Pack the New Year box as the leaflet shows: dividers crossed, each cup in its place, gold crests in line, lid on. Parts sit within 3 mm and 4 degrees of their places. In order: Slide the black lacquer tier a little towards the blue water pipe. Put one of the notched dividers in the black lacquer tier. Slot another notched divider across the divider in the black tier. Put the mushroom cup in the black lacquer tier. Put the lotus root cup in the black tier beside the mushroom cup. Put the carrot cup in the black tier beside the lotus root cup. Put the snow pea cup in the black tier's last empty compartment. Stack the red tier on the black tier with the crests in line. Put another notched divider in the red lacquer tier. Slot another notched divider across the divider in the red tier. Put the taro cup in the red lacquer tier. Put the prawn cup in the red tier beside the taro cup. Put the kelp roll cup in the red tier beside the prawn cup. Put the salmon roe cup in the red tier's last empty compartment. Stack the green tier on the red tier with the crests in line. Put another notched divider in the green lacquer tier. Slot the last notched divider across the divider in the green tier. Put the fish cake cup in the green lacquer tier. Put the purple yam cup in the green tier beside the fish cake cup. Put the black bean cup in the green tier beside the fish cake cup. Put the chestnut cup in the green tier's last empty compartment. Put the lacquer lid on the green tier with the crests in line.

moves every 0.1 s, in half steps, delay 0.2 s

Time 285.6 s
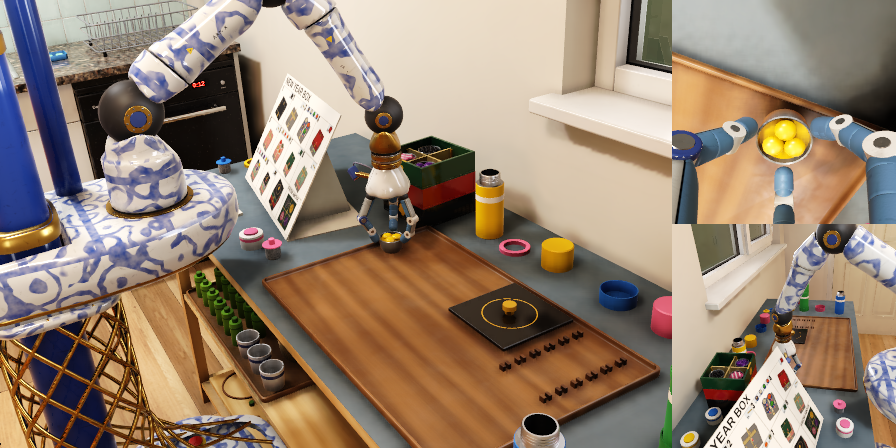C526 R514667585500600500595500531051t500466647i529517646m471517646e467538585

Rt500512500i490494500m510494500
Rt500506500i493496500m507496500
Rt500503498i496498498m504498498
Rt500509497i490494496m510494496
Rt500509497i490494496m510494496
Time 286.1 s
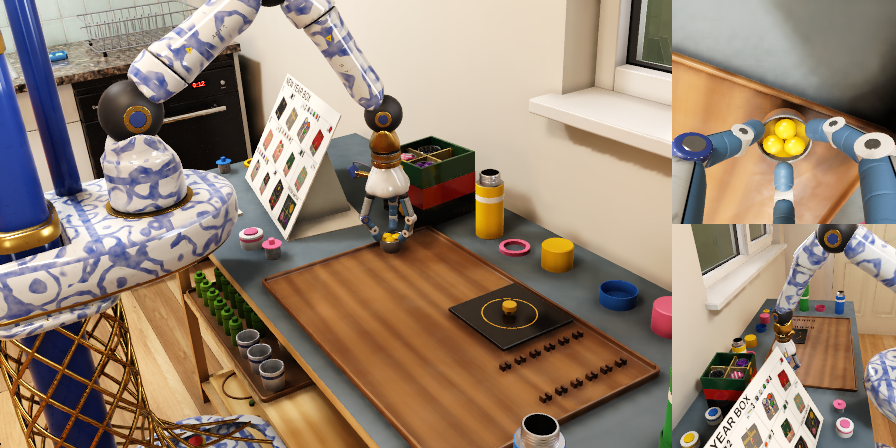C526 R514667585500600500595500531038t500474647i524514647m476514647e467537585

Rt500508498i489494496m511494496
Ri488493496m512493496
R500502500t500509497i487493495m513493495
R500498500t500510496m514492494
R500490500i486492494
R500480500
R500466500
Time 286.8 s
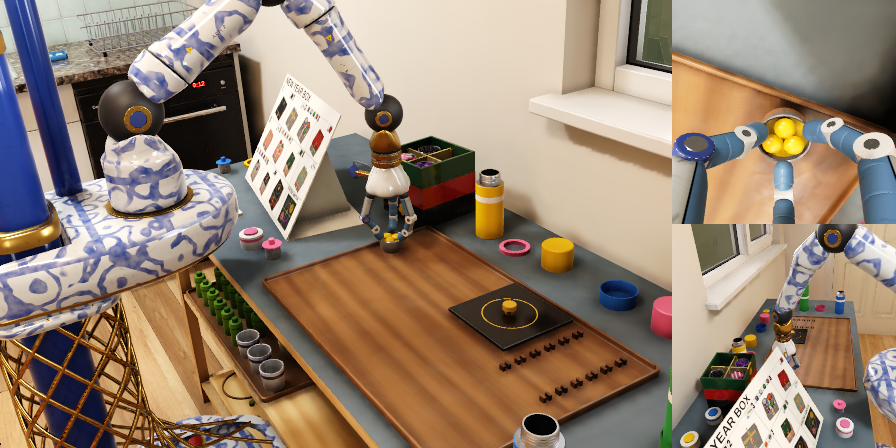C526 R514666585500600500595500531036t500476646i523513646m477513647e466537585

R500460500
R498472499
R498488499
hold
hold
